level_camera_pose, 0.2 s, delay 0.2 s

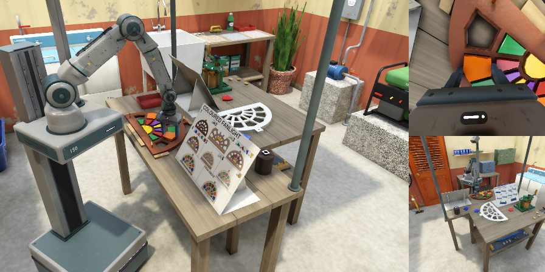R -154 830 1345, 1 100 0, -92 0 38, 66. Base. Camera 870, 1 53 85, 100 -3 0
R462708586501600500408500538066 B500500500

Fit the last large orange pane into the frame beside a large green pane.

R462710586501600500408501538055
